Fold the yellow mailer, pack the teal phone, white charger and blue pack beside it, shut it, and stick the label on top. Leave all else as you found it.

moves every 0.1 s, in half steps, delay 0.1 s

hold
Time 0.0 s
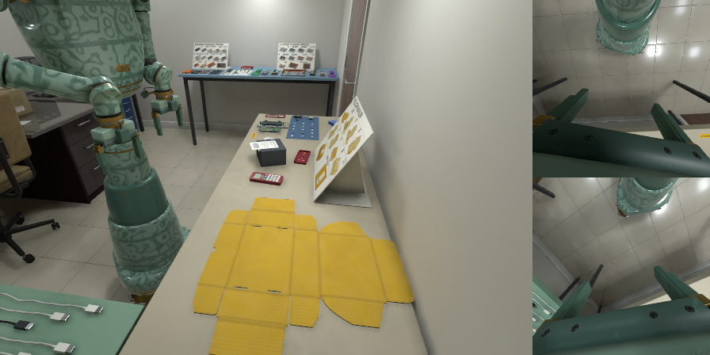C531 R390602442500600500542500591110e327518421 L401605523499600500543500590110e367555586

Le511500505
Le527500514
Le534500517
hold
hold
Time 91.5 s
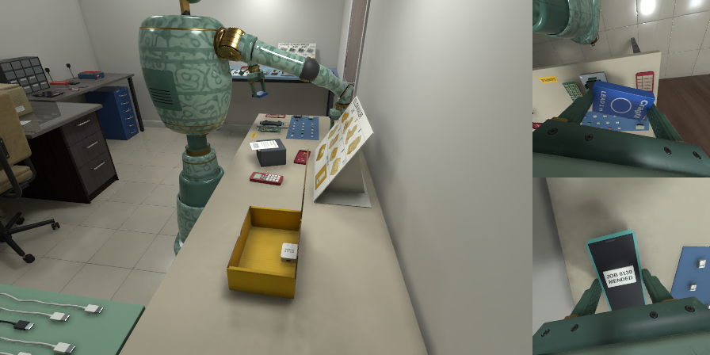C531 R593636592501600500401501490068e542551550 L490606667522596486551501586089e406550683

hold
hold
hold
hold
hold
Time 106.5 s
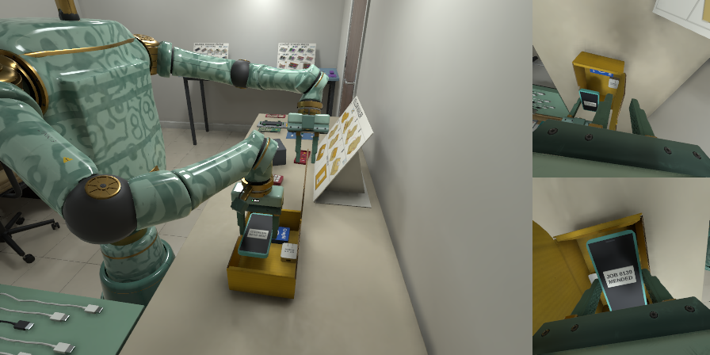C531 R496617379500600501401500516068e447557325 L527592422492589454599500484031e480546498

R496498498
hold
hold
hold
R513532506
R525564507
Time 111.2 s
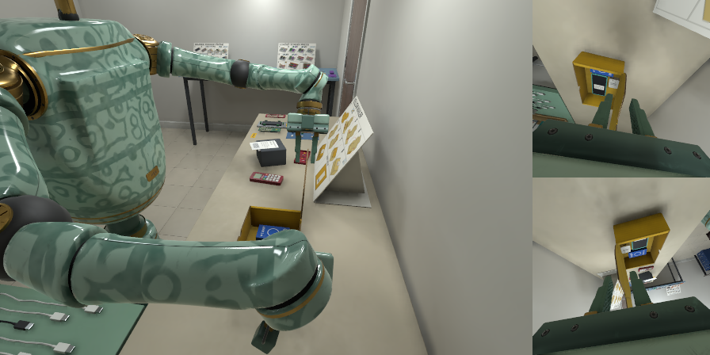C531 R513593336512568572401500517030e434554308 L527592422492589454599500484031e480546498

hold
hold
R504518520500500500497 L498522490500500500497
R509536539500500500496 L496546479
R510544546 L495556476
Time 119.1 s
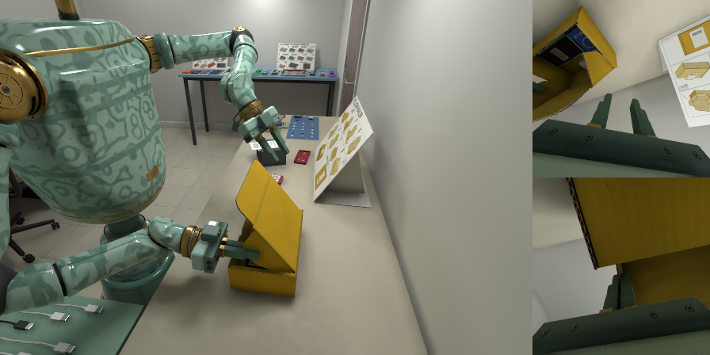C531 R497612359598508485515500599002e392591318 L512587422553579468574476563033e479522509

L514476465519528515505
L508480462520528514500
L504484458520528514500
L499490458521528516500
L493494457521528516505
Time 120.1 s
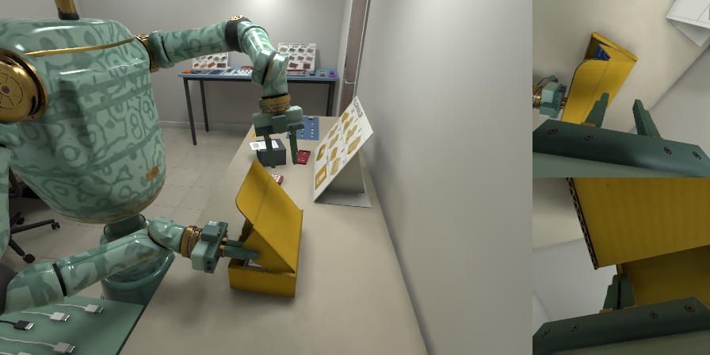C531 R497612359599508485515500599002e392591318 L511581398513598485599488507048e482514477

L484504453520528514500
L485502451520526514500
L470514465514520508500
L448536490506510496500
L446544508499502487503
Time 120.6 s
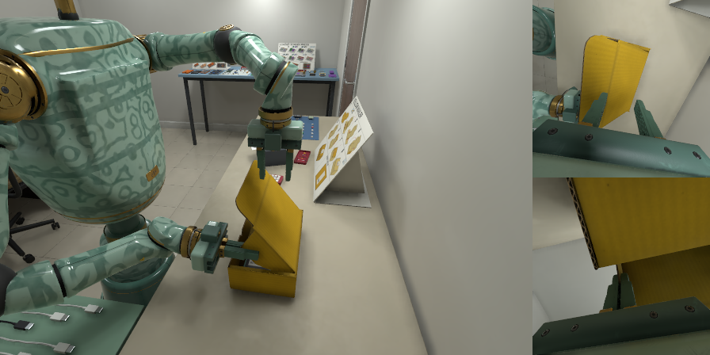C531 R497612359599508485515500599002e392591318 L502586387502600499599498483048e478519455

L462536511496498480500
L478530505496500479500
L486534502498500479500
L495538502497500481500
L504538502497500481500e499504497
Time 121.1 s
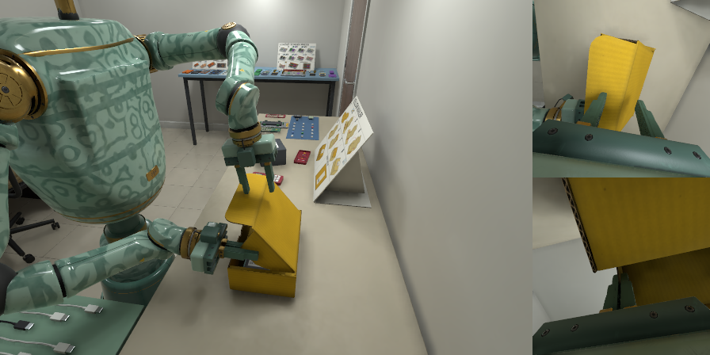C531 R497613359599506485515500599002e392591318 L496594389519598497597481484051e479518459

L513534501497500481500e499506493
L520530500497500483500e500512491
R501502498499502502500 L513522501
R499504497499502497500 L492504503500500504500
R496508498499502493500 L478494505503500512500
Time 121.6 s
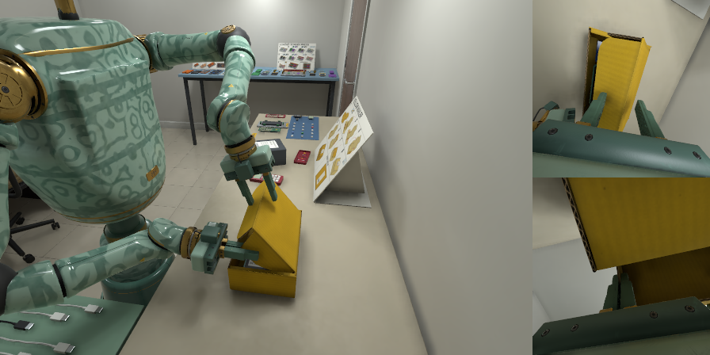C531 R497613359599506485515500599002e392591318 L498600389530595494594469484051e479519458

R496512500499502488500 L476492505503500512500
R496510500499500488500 L480496504501500507500
R497506501
L497500501499500502500
L500500500
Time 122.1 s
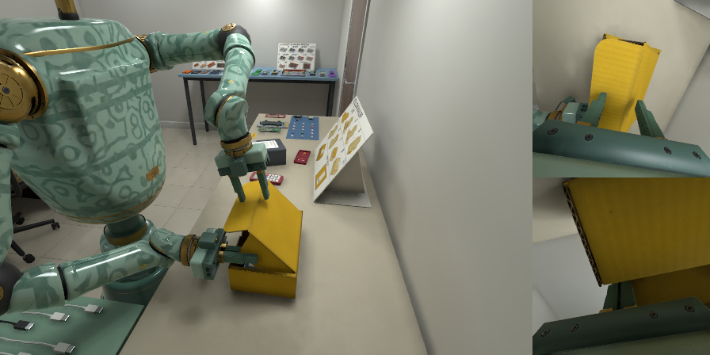C531 R496614359599497484516500599002e391593320 L493599389523597496596476484051e479518459

hold
R497502501501500503516
hold
hold
hold
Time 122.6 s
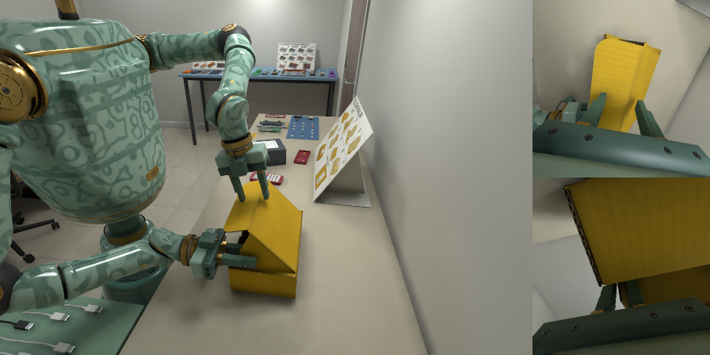C531 R496615359599498484516500599018e391593320 L493599390522597496596477484051e479519459

R478500501500502500500e490496493
R437500504
R424500483500502500500
R446498440
R480498423504500506506
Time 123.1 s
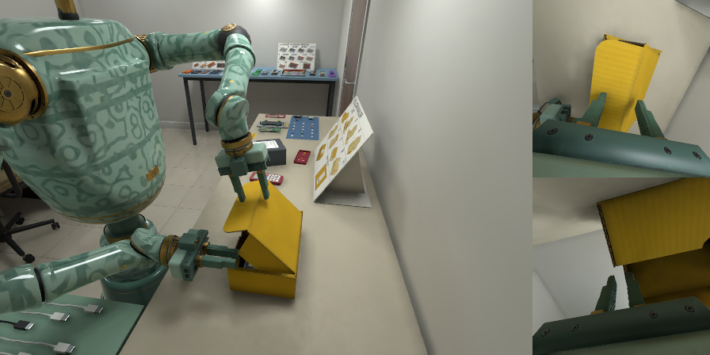C531 R484615356599499483517500599018e384591317 L493599390522597496596477484051e479519459

R512496435508496521500e501448444
R528496453510494531508e518446445
R531494459513494534500
R533494460513494534507
R534494463512494536500
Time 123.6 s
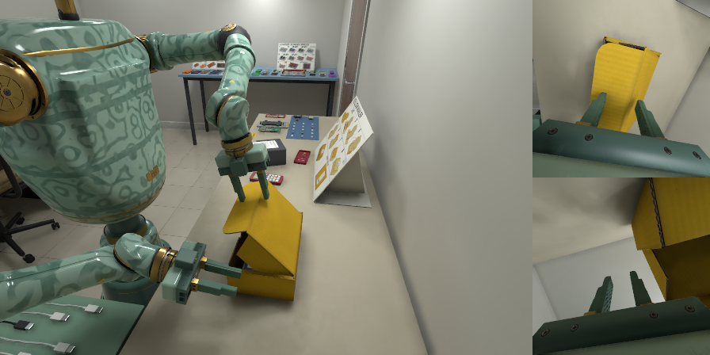C531 R489614339596526489513494599038e385574300 L493599389522597496596477484051e479519459

R534494469512494536506
R535496476513494534500
R538496484515494535507
R542496490514494537500
R543498502514492537506
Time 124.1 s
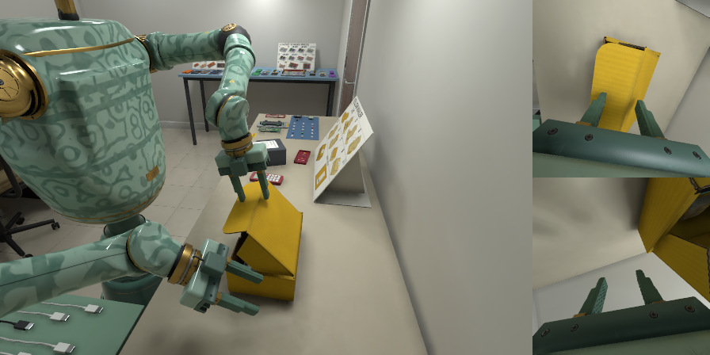C531 R500613334582557500510486598051e397562294 L493599389522597496596477484051e479519459

R545498512515492535500
R546500519515494535507e575474510
R543504522512494536500e578480517
R542506523512494536506
R538512528515494535500
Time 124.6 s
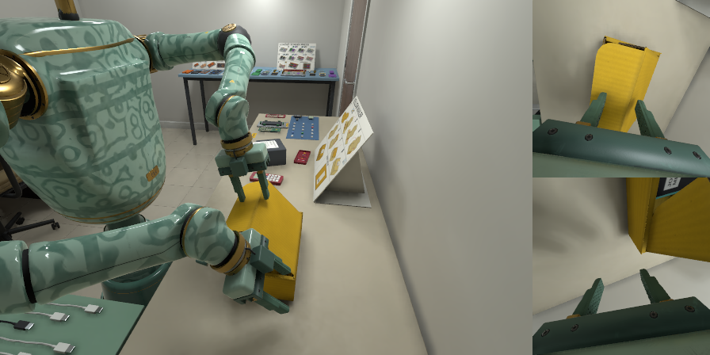C531 R511614337562578512509478597070e412557296 L493599389522597496596477484051e479519459

R534516531515494535507
R529520533513494534500
R528522535513494534506
R526526536512494536500
R526528536513494534507
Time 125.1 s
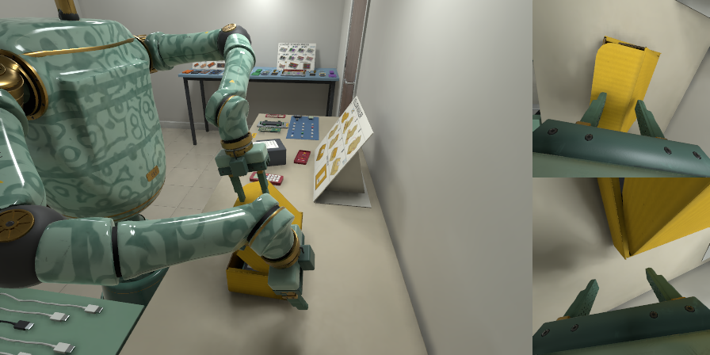C531 R521619346532591526512469594083e432557308 L493599389522597496596477484051e479519459

R526528534513494534500
R522526545510496526500
R512526567503498512500
R504528579
R504528583
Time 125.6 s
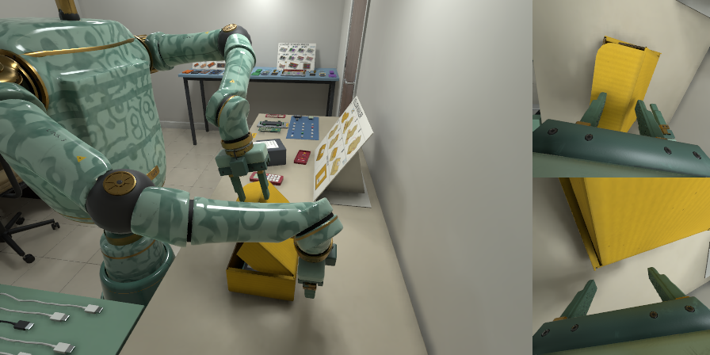C531 R526627360510593535515464592090e450558331 L493599389522597496596477484051e479519459

R500524568
R488518536
R482510510 L502506501500500496500
R489502500 L507520499500502491500
L512530499499502488500
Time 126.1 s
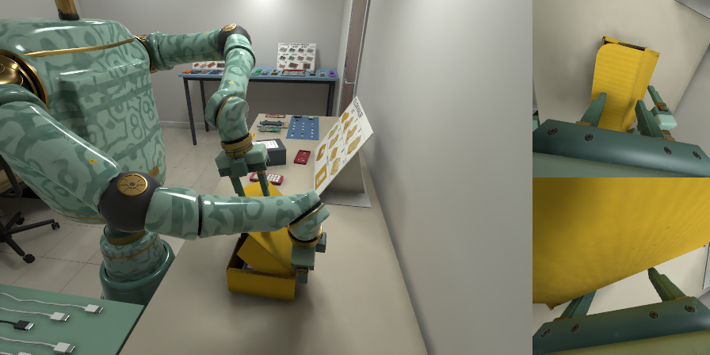C531 R524632372510594534516465592090e450562336 L494600389525597495595474484051e479520459

R500500500502500501500 L515532500498502486500
L513536499498500490500
L509542500501500498500
L504542500501500503500
L499532502501500503500
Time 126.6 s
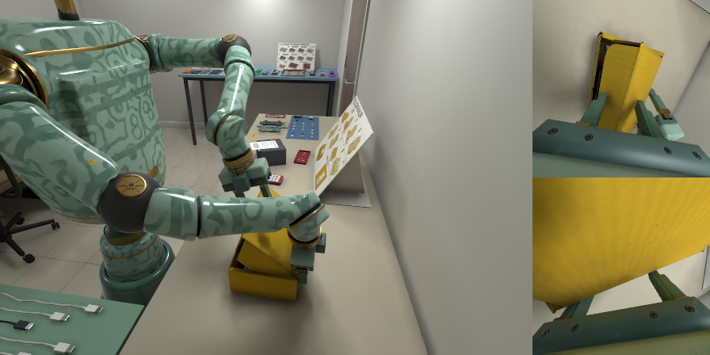C531 R524632372510593535516464592090e450562336 L496610389529595494594470483051e479526457

L495524502
L492520503
L492520503501500498497
L490520502500500500507
L488518503499498502510
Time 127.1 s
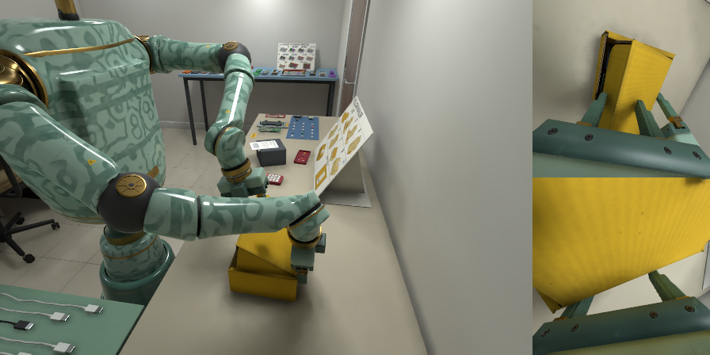C531 R524632372510593535516464592090e450562336 L495615390530595495594469483050e479529457

L488516501499500502490
L490512502499500502490
L493508501
L497504501502500501500
hold
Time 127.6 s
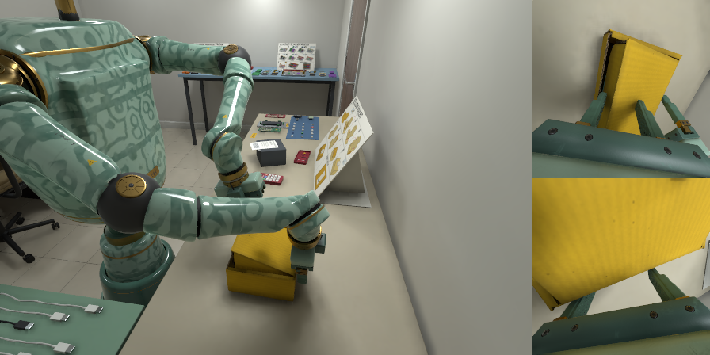C531 R524632372510593535516464592090e450562336 L493618390530595494594470483051e479531457

hold
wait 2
L478488505500500504507
L456476509500500509500
L455476508501500512500
L459488508502500514500
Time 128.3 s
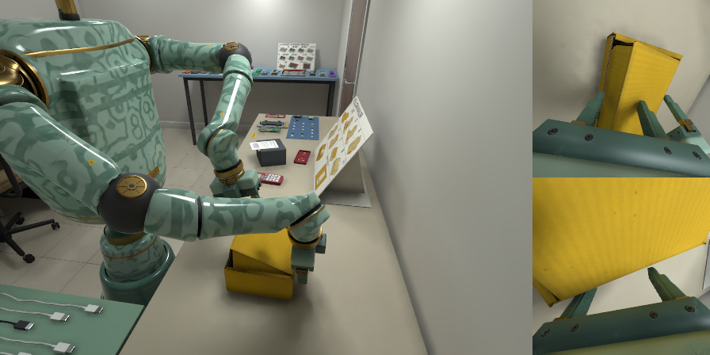C531 R524632372510593535516464592090e450562336 L488616391527596495595472483058e479528457

L472514505504500515500
L486540502503500512500
L493548501502500510500
L497542501e495526491
L500532500500500500500
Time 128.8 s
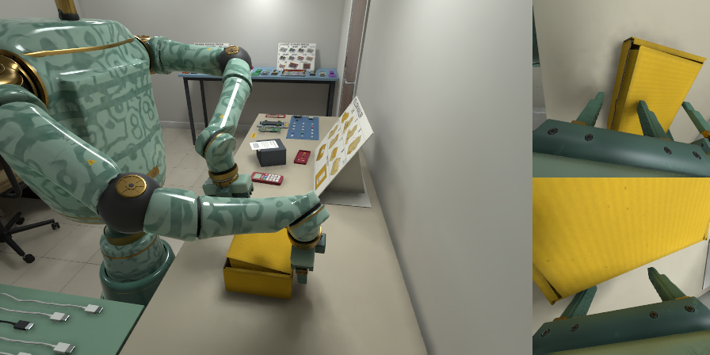C531 R524632372510593535516464592090e450562336 L482620392516599497597484483058e479532457

L500524500
L499514502
hold
hold
R511464490 L500462500
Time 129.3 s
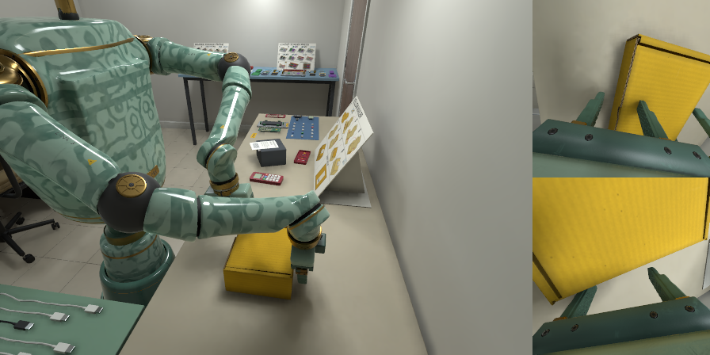C531 R524632372510593535516464592090e450562336 L482626392516599497597483483058e478535456

R521430477 L500430509501500498497
R518416464 L503446547501496487500
R506426461 L504484588499494478500
R503454475 L507498606500492471500
L505500610502492472495
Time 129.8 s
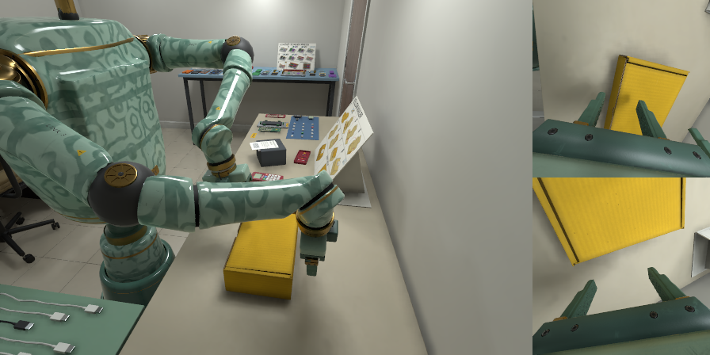C531 R527616365510593535516464592090e451555331 L483616402525597497596475485055e481525464

R500498500 L505500610502492472500
L505502610502492470500e508500556
Re500494496 L505502610502492470500e509534578
L508502609501492470495e503562600
L508502609501492470500e492572610
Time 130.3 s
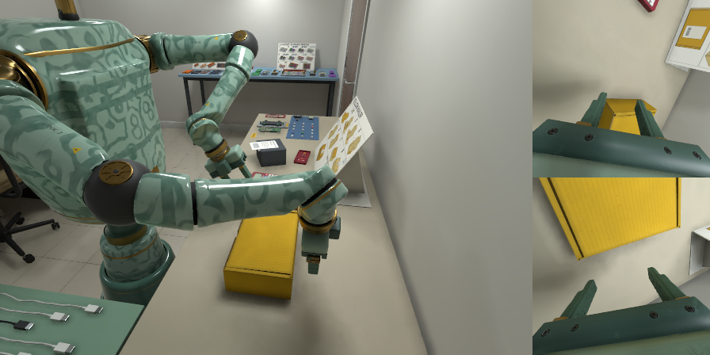C531 R527614364510593535516464592090e451553330 L484617432550586501586450491050e483524481

L505502610501492470500e475580618
L503504611501490468500e459586626
L503504611503490469495e443578628
L503504611503492469500e426564625
L500502612501492468497e415548620
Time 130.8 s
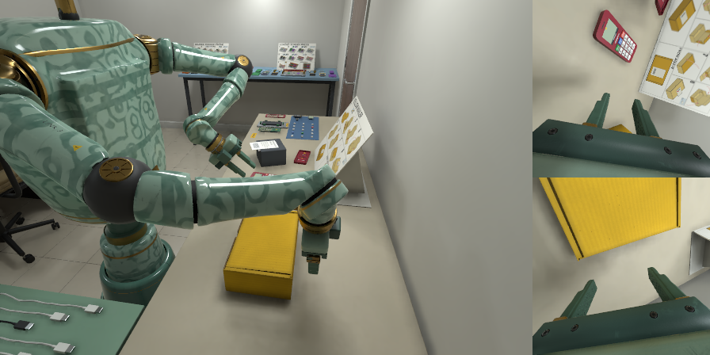C531 R527614364510593535516464592090e451553330 L486618461572570506570428497040e475545514

L494496611501492468500e407532609
L487492611501492470500e402518596
L480486607501492470500e400504586
L474482607501492468495e398496575
L472482606501492468500e403486564
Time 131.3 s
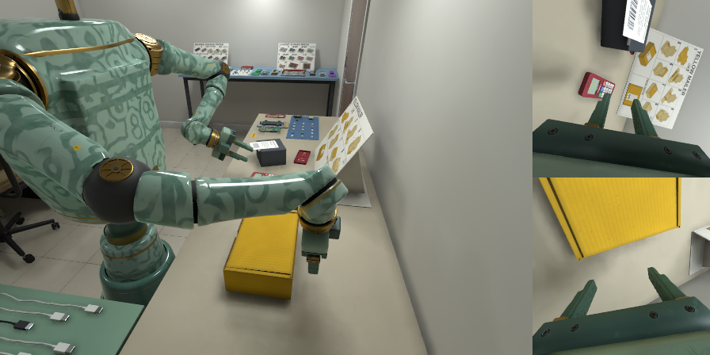C531 R527614364510593535516464592090e451553330 L483617491588547512547412501037e450551543

L473482604502492470500e413480551
L473482604502492470500e425476541
L474482596502494472500
L483488558499496482500
L494494519501498494497
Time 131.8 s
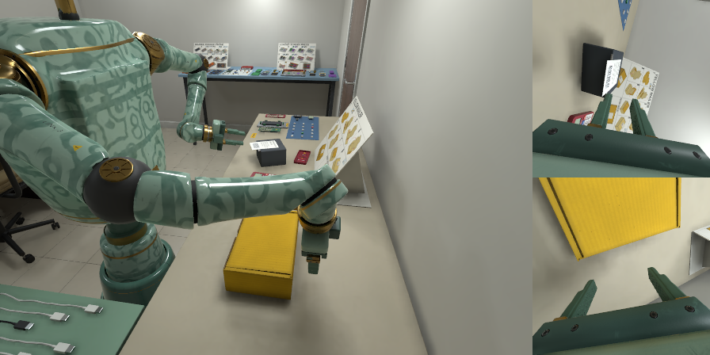C531 R527614364510593535516464592090e451553330 L476612519596521519521402502032e428546556

L501498503
hold
hold
hold
hold
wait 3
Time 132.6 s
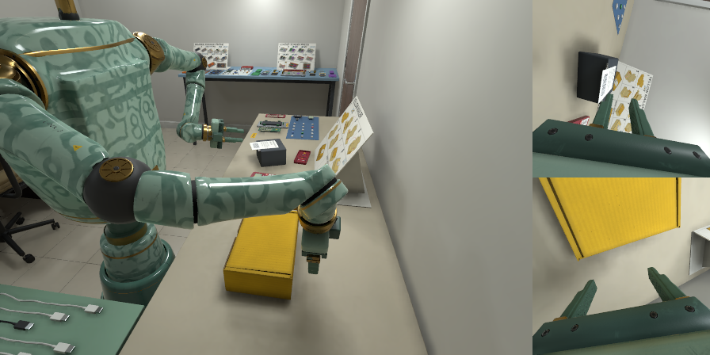C531 R527614364510593535516464592090e451553330 L475611522596518520518402502029e427545556

L498500499
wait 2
R492496499496486498493 L504534500498500499497
R483494499493472497487 L513566499497498501496
R481492498494466495500 L523558502
R483492499494466495493 L531534505
R481492498491466496500 L534516507
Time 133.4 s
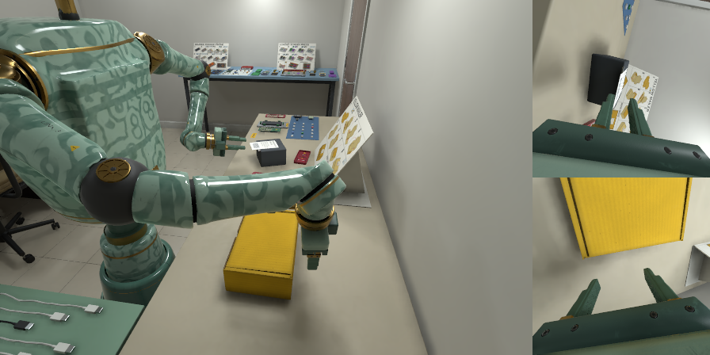C531 R525613364507594532499468595077e451553329 L478621522596518520518402503025e431553553

R481492498491466496494 L532506508499500502495
R481492498493466497500 L526502505
R481492498493466497493 L520498505500500500480
R483492499493466497500 L510498502
R483492499493466497494
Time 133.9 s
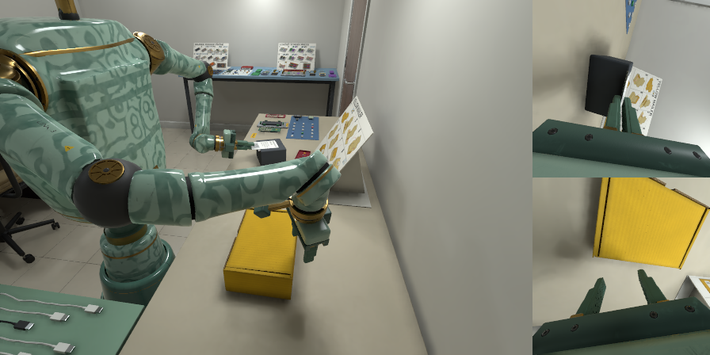C531 R520611363501597526467476591057e450552327 L486623524596518520517402503000e433553552

R485494500493466497500
R485494500491466496493 L504504502
R483492499491468496500 L500496500
R483492499493468497494 L496484498
R483492499493466497500 L490468498
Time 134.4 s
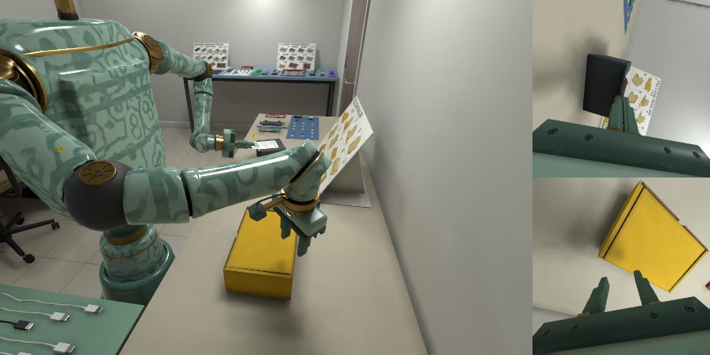C531 R515609363498598517436485575038e449551324 L486622524596518521518402503000e433551552

R481492498493466497493 L482456496
R479492497493466497500 L477448496
R481492498493466497494 L482450496
R483494499493466497500 L490468498
R481494498491466496493
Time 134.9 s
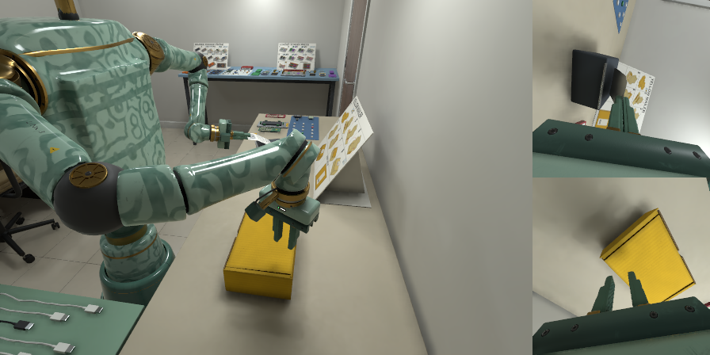C531 R510607362497599510414493551025e447551322 L482610523596519521519402503000e427544557

R480492500491466496500 L500498500
R483492499493468497494
R483492499493468497500
R483494499493468497500
R489496500496480498500
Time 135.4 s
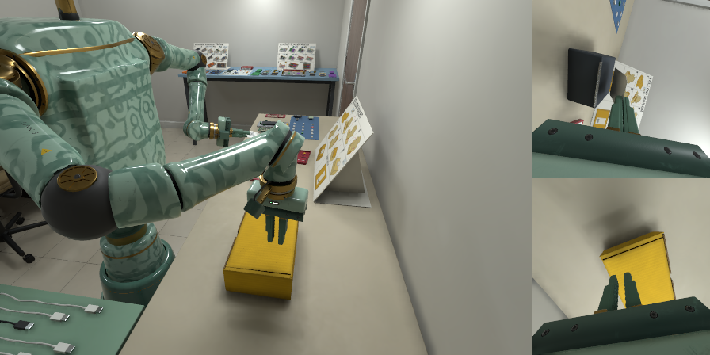C531 R505605362499600502403499525012e446551320 L482610523596518520518402503000e427543557

hold
R498498499500500500500
hold
hold
R500500500
L501496494
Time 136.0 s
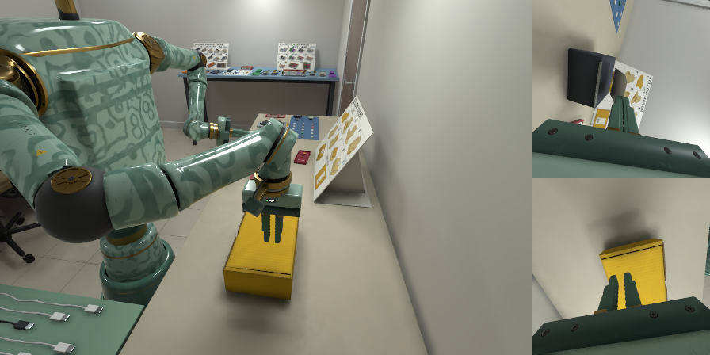C531 R504605362500600500401500516012e445550319 L482610523596518520518402503000e427544557

L507480459500504500500e516504494
L515466423500508500500
L519466405500508500500
L515474399500508500500
L511482398500508500500
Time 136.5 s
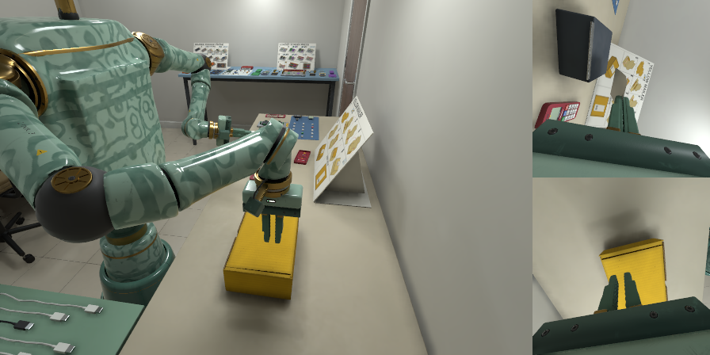C531 R504605362500600500401500516012e445550319 L485604506597519516519402502000e432547554

L507488396500510500500e554556452
L506490395500510500500e556558444
L507490396501508498500e548560438
L507490396500508500500e541560433
L507492396500510500500e538556430
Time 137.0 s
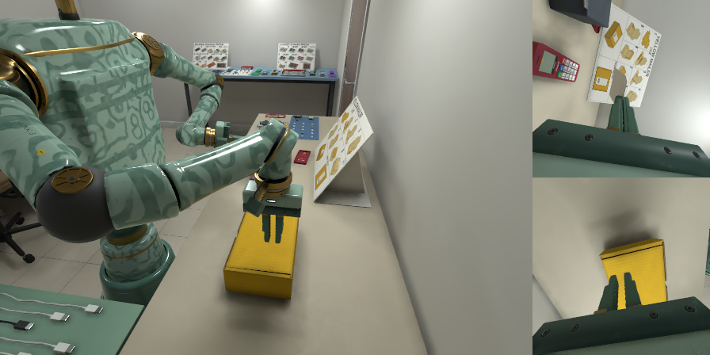C531 R504605362500600500401500516012e445550319 L488601477598519508519402500000e446562540

L507490396500510500500e534552425
L507490396500508500500e531546422
L506494395500508500500e529542416
L506496395500510500500e527536416
L503502396500510500500e523528414
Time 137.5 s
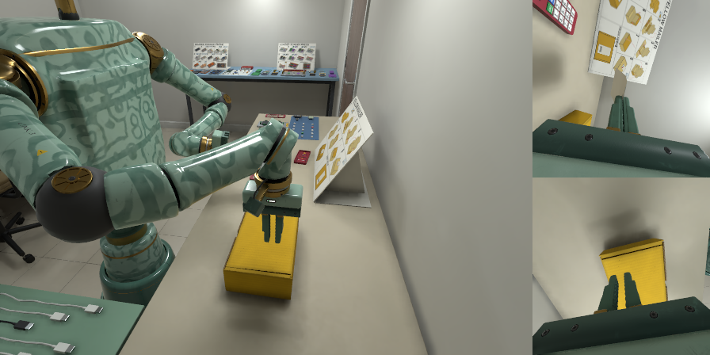C531 R504605362500600500401500516012e445550319 L490599448598519500519402499000e455577519

L503510396498510499500e520522412
L503516396498510499500e518516412
L502518398500510500500e515512413
L502518398500510500500e511506413
L502518398499510502500e509498412
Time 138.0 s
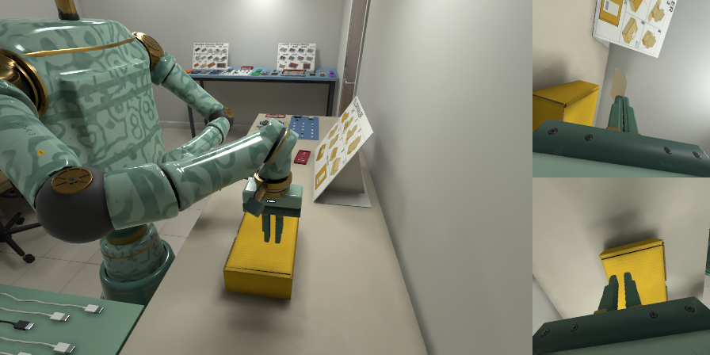C531 R504605362500600500401500516012e445551319 L491603419598518492518402497000e460583494

L502518398499510502500e507492411
L502520398500510500500e503490411
L502520398500510500500e500486412
L503522405499510502500e496484417
L502532442e493490448
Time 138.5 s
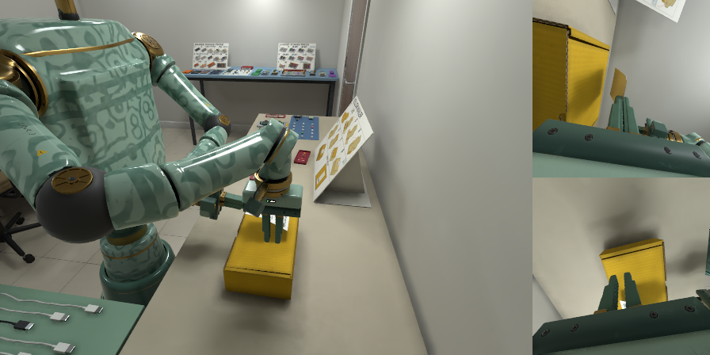C531 R504605362500600500401500516012e445551319 L492608391597518485518402496000e460582469

R500500504 L499542482
R507514529 L497538501502502505500
R514528552500502500500 L498528505502502510500
R518532563 L496524505502502514500
R518534563 L495522502502500516500
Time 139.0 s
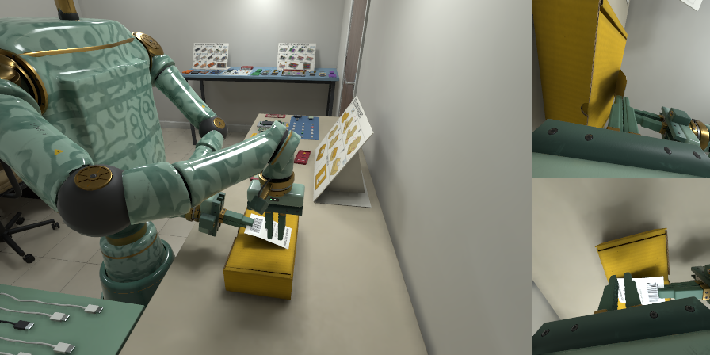C531 R506609369500600500402500517012e448552323 L492617386596523483523403495000e458582461

R516534562501502498500 L493520501503500519500
R515534559 L493518501504500520500
R510540535 L495512502503500512500
R503548512 L497504501
R500538500
